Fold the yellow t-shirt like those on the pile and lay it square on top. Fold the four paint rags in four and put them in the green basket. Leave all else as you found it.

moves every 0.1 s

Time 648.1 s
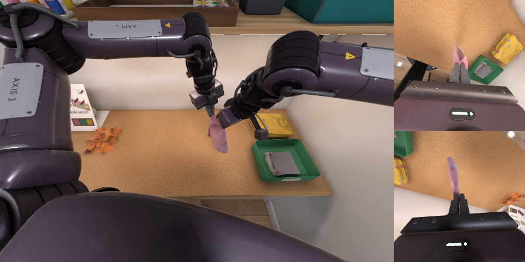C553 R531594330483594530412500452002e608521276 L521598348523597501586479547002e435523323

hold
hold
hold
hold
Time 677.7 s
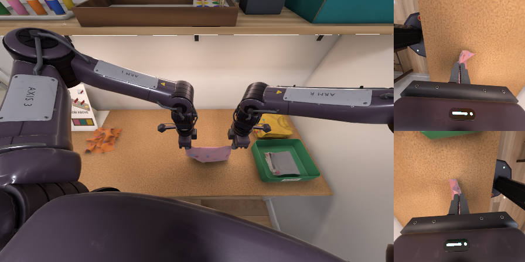C553 R549634327499600498499498400002e600533286 L494634328500600498501502600002e429531324

R500512476499500500500 L500512476
R500512478499500499500 L499513477499500500500
R501513478498500500500 L499513478498500500500
R501513479498500500500 L500512479498500500500
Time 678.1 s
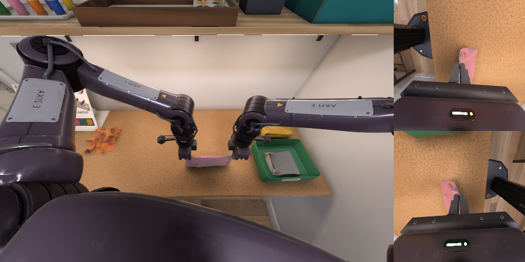C553 R549640318499600496499496400002e603535285 L494640318500600496501504600002e430535325

R501513479 L500513479498500500500
R500513479499500500500 L500513479
R500513479498500500500 L500512479499500500500
R501512479 L500512478498500500500
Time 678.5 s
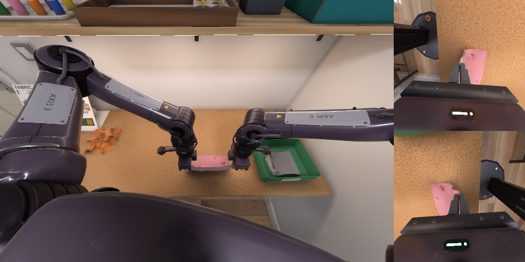C553 R548646309500600493499493400002e605539284 L494646309500600494501506600002e431539326

R500512478498500500500 L499513479498500500500
R500512479e500506500 L499513479498500500500e508508503
R500512481499500500500 L499511480
R500511482499500500500 L500510482499500500500
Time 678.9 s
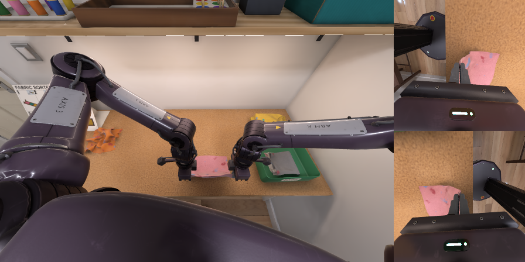C553 R548652300499600491499491400002e606542284 L494652301500600491501509600002e434543328

R501508485 L500508486
R501506489499500500500 L499506489499500500500
R500504492 L499504492499501500500
R500502495499500499500 L499503494
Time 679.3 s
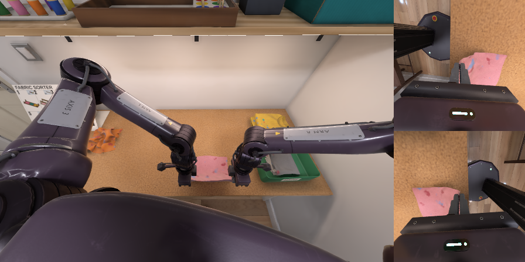C553 R548655296499600490499490400002e607545283 L494655297500599490501510599002e436547328

R500501497
hold
hold
hold
R500499501 L500500501
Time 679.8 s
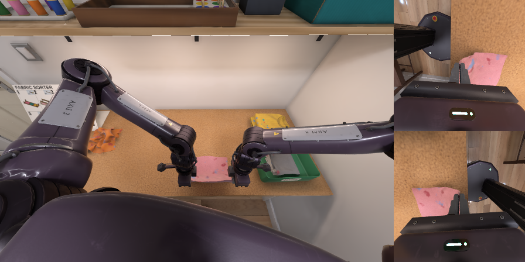C553 R548655296500599490499490401002e607545284 L494655297500599490501510599002e436547328

R500499503 L500500503
R500500506501500500500 L500500506
R499502509 L500501510501500500500
R499503513502500500500 L500503513502500500500
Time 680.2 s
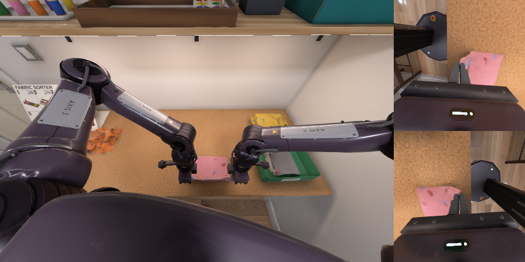C553 R548655299500600490499490400002e606545284 L494655300500600490501510600002e435547328

R499503517502500500500 L500504517502500500500
R499504520502500500500 L500505520502500500500
R500506522502500500500 L499506522502500500500
R500508524502500500500e489502507 L499507524e501500501
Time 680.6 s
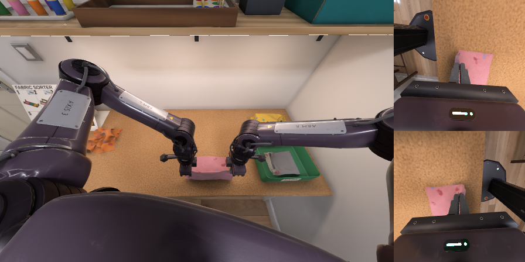C553 R548658309500600494499494400002e603547286 L494658310500600493501507600002e435547328

R500508524 L500508524501500500500
R500509522501500500500 L500509522501500500500
R500510520501500500500 L500510520501500500500
R500511518502500500500 L500511518502500500500e498514499
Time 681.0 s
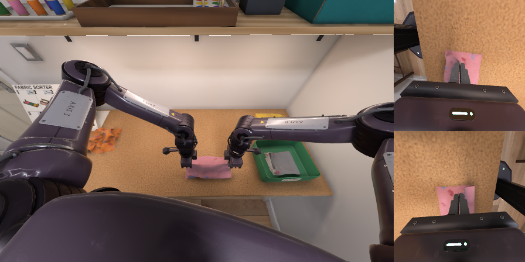C553 R548663319500600495499495400002e598548289 L494662320500600495501505600002e435548328

R500513517 L500513517
R500513515 L499513515
R500512514501500500500 L500512513501500500500
R500512511 L500512511
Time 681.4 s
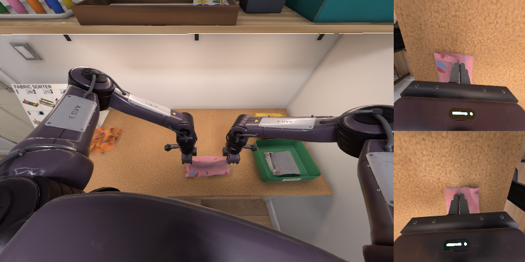C553 R548668326500600496499496400002e594552291 L494668327500600496501504600002e435552328

R501512509 L500511509
R500511507 L500511507
R500510507 L500510507e503512499
R500509505 L500509506e500514498
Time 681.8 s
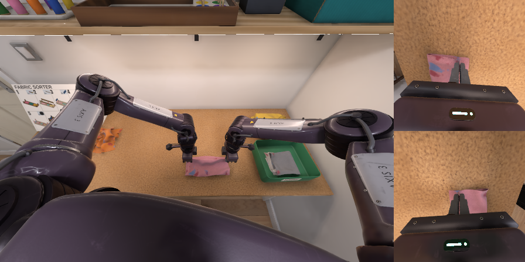C553 R548674330500600496499496400002e591557292 L494674331500600496501504600002e437557327

R500508504 L500508504
R500506502 L500506502
R501504501 L500504501
R501503499 L500503500
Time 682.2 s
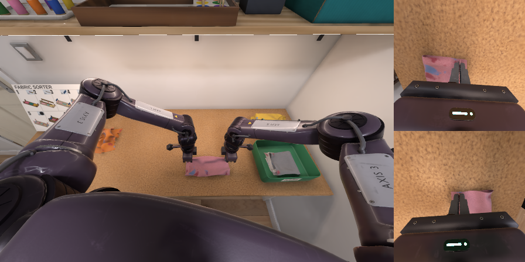C553 R548676331500600496499496400002e589559293 L494676332500600497501503600002e437559327

hold
R500501498
hold
hold
R500501498
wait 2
R500500498
R500499498500500500510 L500498499500500500510
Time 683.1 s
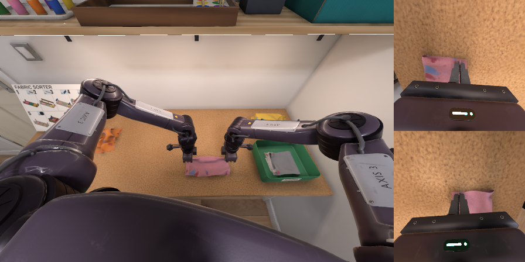C553 R548676332500600497499497400002e589559293 L494677332500600497501503600002e437560327

R500499498500500500505 L500498500500500500505
R500499498500500500516 L500498500500500500516
hold
hold
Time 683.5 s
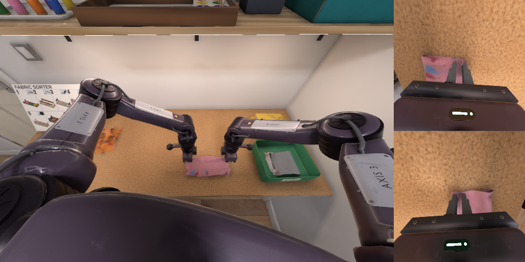C553 R548676331500600497499497400017e589559293 L494676332500600496501504600018e437559327

hold
hold
hold
R500499499500500500518 L500499499500500500517
hold
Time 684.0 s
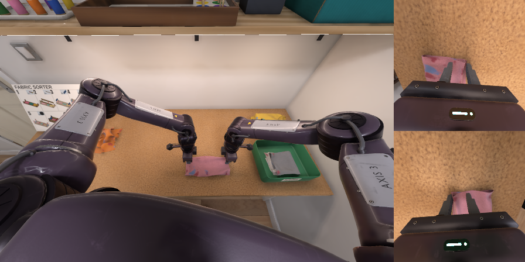C553 R548676332500600497499497400036e589559293 L494676332500600496501504600035e437559327

hold
hold
R501498499 L500498499
R501496499 L500496499
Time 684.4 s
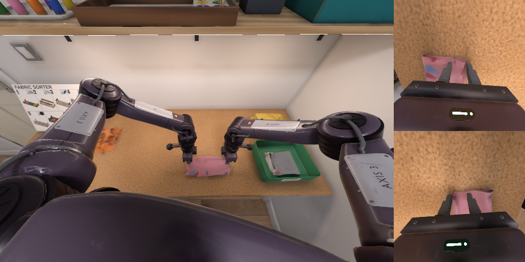C553 R548676332500600496499496400036e589559293 L494676332500600496501504600035e437559327

R500494499 L501494498
R500493498 L500493498501500500503
R500490497 L500490498
R500486497501500500500e503490500 L500486497
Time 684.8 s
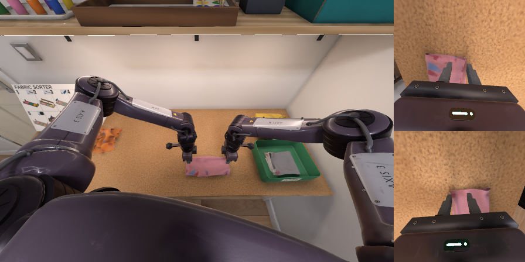C553 R548672331500600497499497400036e590557293 L494672332500600497501503600035e436558327

R500484498e504489499 L500485497501500501500
R500485497501500500500e504492499 L500485498
R500488497e503494499 L500488498
R501492498e501496500 L501491499
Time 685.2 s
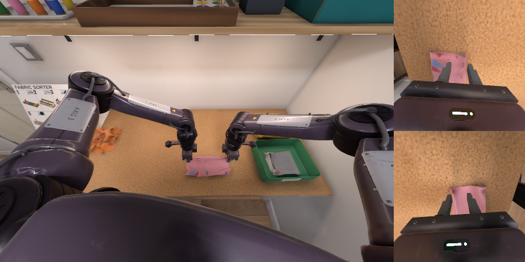C553 R548666331500600498499498400036e592552292 L494666331500600498501502600038e434554327

R501496499e499499501 L500495499
Re498500501
R500499499
L500500498
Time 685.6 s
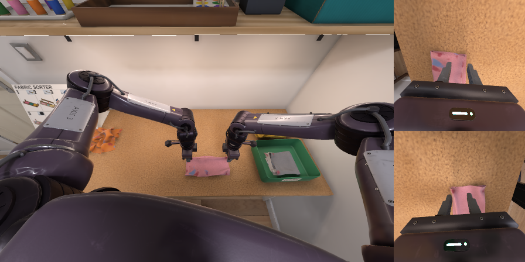C553 R548666331500600498499498400036e593551292 L494666331500600498501502600038e434554327

hold
hold
R500499498501501500500 L500499499501501499500
R499498496501503501500 L501498500500503499500
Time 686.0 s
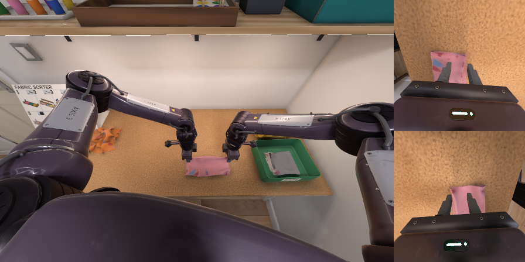C553 R548666330500600498499498400036e593551292 L494666331500600498502502600038e433554327

R498497493500505501500 L501497501500505499500
R498496491501507501503 L502497502500507499500
R496496489501510502500 L503496503500510498500
R495496487501512502500 L504495504499513498500
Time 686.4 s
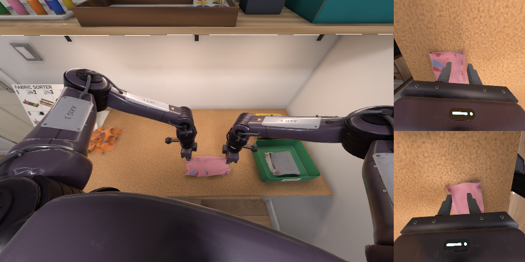C553 R547664327497600500485499401036e596552290 L495664333502600497515502599038e433553327

R494496484501514502500 L504495504499515498500
R493496484501516503500 L505496503499516497500
R493496484502517503500 L506496503500516497500
R492496485502516503500e509502494 L507496503500516497500
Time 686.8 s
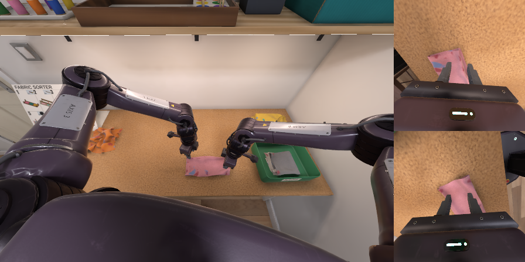C553 R543663320494600504461501408039e602554287 L498663335506600495539502592038e434551327

R492497486501516503500 L508497502499517497500
R492498488501517503500 L507498501499517497500
R491499490502516503500 L507498501499516497500e508496502
R491499491502516503500 L508498500499516497500e509496502
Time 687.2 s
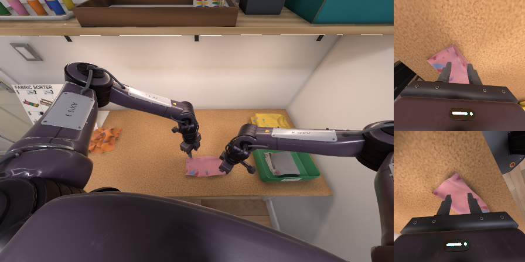C553 R539662315491599508440501420039e605556284 L501662336509599492562501579038e436549328

R490499492501517502500 L509499499499517497500e511497503
R490500493501517502500 L509500499499517498503
R489500495502516501500 L509500499499516498500
R489501495502516501500 L510501497498516499500
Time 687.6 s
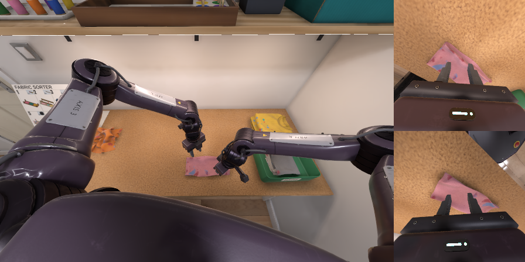C553 R535662313491599513421500439039e605559284 L505662336509599487580500560041e440548329

R488502495502517501500 L511502497498517499500
R489504495502517501500e491509504 L512503496499517499500
R488504496502517501500e489509505 L513504496499516499500
R487505496502517501500e487511505 L514505495498516500500e520511501
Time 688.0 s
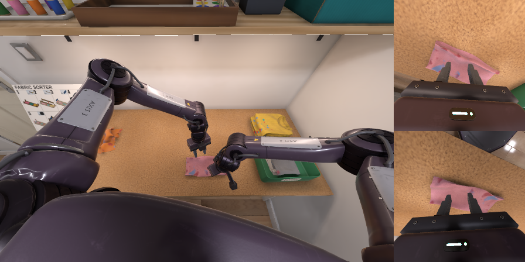C553 R529664312493598517408501462039e601564285 L511664334506598483593501538041e449548330

R486506497502516501500 L514506495498516500500
R486506497502516501503 L514506494498516499500
R487506497501515500500 L514506494499515499500
R488506498501514500500 L513506494499513499500
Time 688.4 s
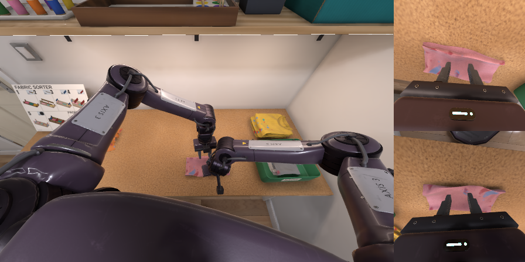C553 R524667311497598521401501485039e594570288 L517667332502598479599501514041e458552329

R490505499502511501500 L511505495499511499500
R493504499501508501500 L508503496499508500500
R495502498500506500500 L505502496500505500500
R497501499501504500500 L503501497500503500500
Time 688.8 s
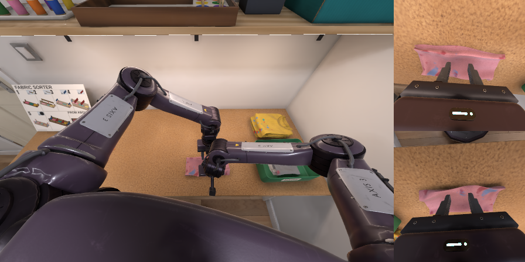C553 R521669311499598522400500497042e590573288 L520669331500597478600500503041e464553328

hold
R500499499500500500500
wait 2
L500500499
hold
R499500499
hold
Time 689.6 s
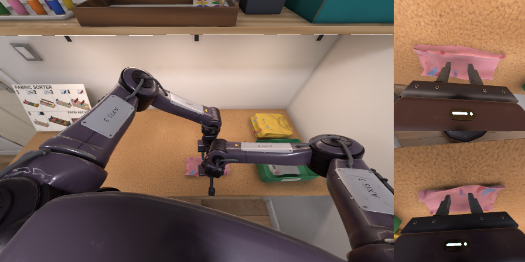C553 R520669311499597522400500497042e590574288 L521669331500597477600500503041e465553328

R499499499
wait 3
R500500499
R500502499 L499501499500501500500
R500504500 L499503499e499509499
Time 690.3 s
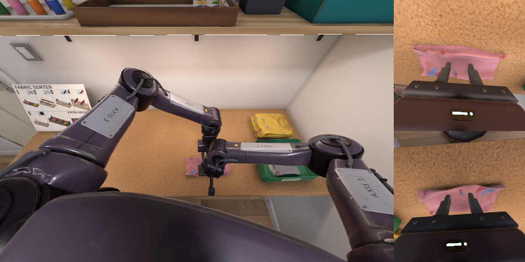C553 R520669311499597523400500497042e590574288 L521669331500597477600500503041e465553328

R500505500 L500505499e500512499
R500506500500501500500 L500507500
R500508500e497500501 L500508500
R500510500 L499510500500501500500
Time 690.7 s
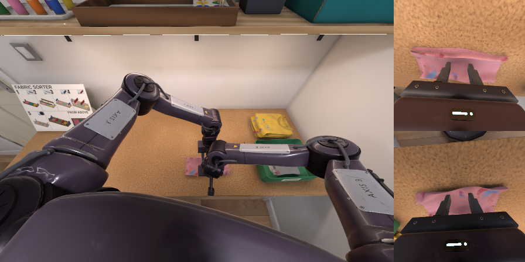C553 R520673311500597522400500498042e589575288 L521672331500597477600500502041e465557328

R500511501500501500500 L499511499
R500511500 L500510499501501500500
R500509500 L500508500501501500500
R500507500 L500507499
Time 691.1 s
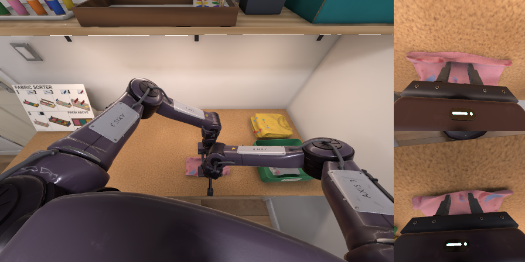C553 R520677312500598522400500499042e588577288 L521677331500597478600500500041e467560327

R499505500500501500497 L498507499
R499503500 L499505500
R500503500 L499503500e499507498
R500503500500500500490 L499503500500501500500
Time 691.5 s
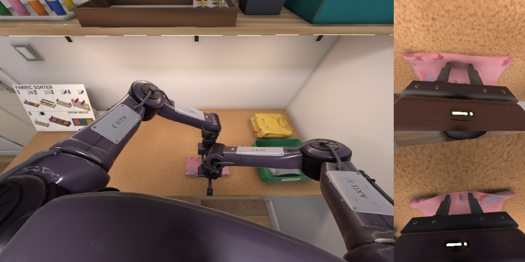C553 R520679313500597522400500500041e587578288 L521679332500598478600500500041e467562327

hold
R501503500500500500509
hold
hold
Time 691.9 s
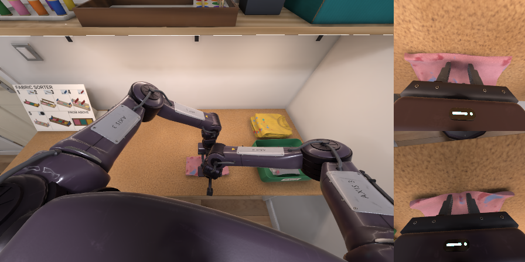C553 R520679313499597522400500500033e588578288 L521679332500597478600500499041e467562327

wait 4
R501503500500500500496 L499503499500500500495
hold
hold
hold
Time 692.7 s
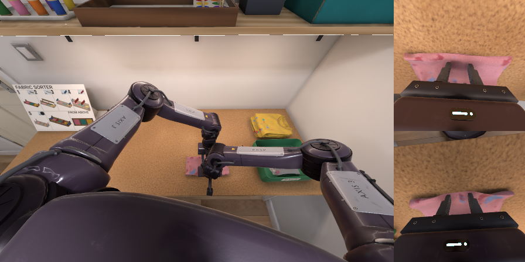C553 R520679313499598522400500500041e588578288 L521678332500597477600500500041e467562327

hold
R501503499501500500497
hold
hold
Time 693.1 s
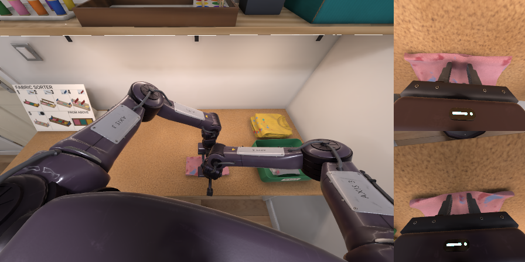C553 R520679313499597523400500500035e588578288 L521678332500597478600500499037e467562327

R501503499499500500496 L499503499500499500495
R502503499 L500503499
R503503499500500499495 L500503499500500500494
L501503499
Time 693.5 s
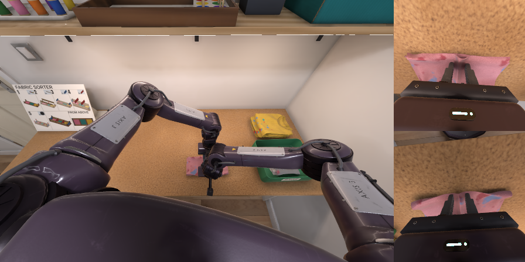C553 R520679313499597523400500500027e588578288 L521678332500597478600500500027e467562327

R504503499500500500494 L501503499500500500494
L501503499
R505503499500500499494 L501503499500500500494
L502503499
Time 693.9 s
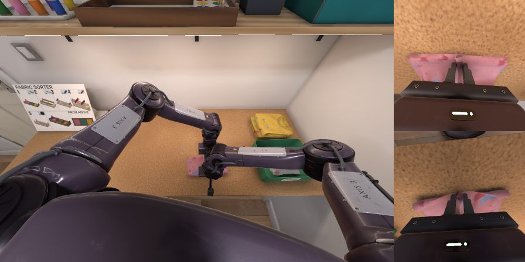C553 R521679313499597523400499500016e589578288 L522678332500597477600500500016e468562327

R504503499500500499495 L502503499500500500495
hold
R503503499499500500496 L502503499500500500496
R504503499 L503503499
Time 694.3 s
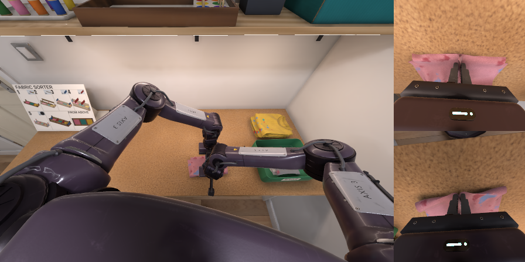C553 R522678313500597523400500500006e589578288 L522678332500597477600500500006e468563327

R503503499
R503502498500500499495 L503502499
R504502498
R504502498499500500500 L503502499
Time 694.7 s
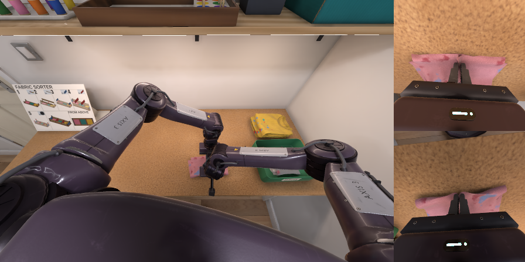C553 R523678313500597523400500500003e590577287 L523678332500597477600500500006e469563326

L503502499
hold
hold
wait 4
R503500498 L502500499
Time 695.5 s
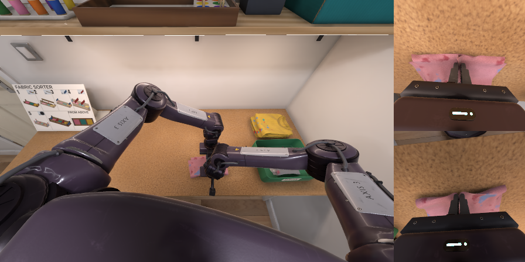C553 R523679313499597523400499500003e590577287 L523678332500597477600500500006e469563326

R503498498500500499500 L502498499
R502496499 L501496499501499500495
R500493499 L500493499
R499490498501499500500 L500491499
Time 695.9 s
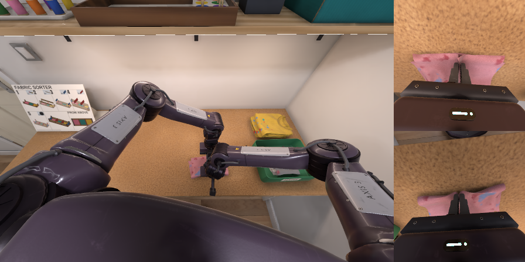C553 R523677312500597523400500500003e590577287 L523677331500598478600500501002e468561326

R499489498 L500489498501499500500
R500488499501499500500e502492502 L500487499
R500488499e502491503 L500487500501499500500
R500488499501499500500 L499488499
